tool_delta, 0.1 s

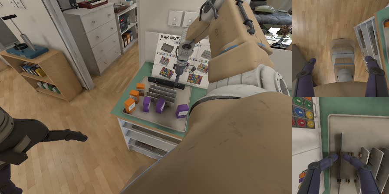R 206 514 589, 0 100 0, -34 0 -94, 12, tips 0 -14 146, 0 14 146. L -216 300 66, 0 100 0, 64 0 77, 126, tips 0 75 146, 0 -74 147. Base. Head -50 48. Camera 566, 0 75 67, 100 0 0

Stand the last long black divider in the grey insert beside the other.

R500500502500500500491t500505500i500496500 L500500500500500500500 B500500500
